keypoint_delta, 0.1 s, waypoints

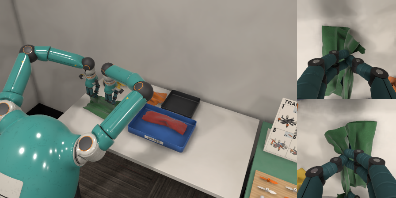R -152 1055 1249, 6 99 11, -50 13 -86, 0, tips 0 -5 145, 12 3 146, -12 3 146. L -267 1068 1316, 7 99 12, 49 -14 86, 0, tips 0 7 146, 12 -4 147, -12 -3 147. Base. Camera 1163, 3 64 77, 100 -5 0

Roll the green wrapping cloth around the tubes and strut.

R500500500499501498499500498t500525485i500482490m500481489 L500500499499500500499500500t500473483i500520489m500520488 B500500500
